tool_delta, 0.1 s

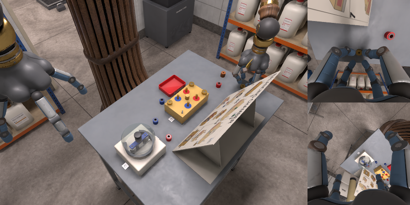R -308 444 339, 0 100 0, 72 0 69, 195, tips 0 -110 179, 109 0 179, 0 109 179, -109 0 179. L 420 759 740, -1 100 0, -100 -1 -9, 36, tips 0 27 179, 28 0 179, 0 -28 179, -27 0 179. Base. Camera 816, -4 78 63, 100 5 0

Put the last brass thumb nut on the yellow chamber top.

R501499500t500500500i500500500m500500500r500500500 L500500510501500492499t500501500i499500500m500500499r500500499 B500500500
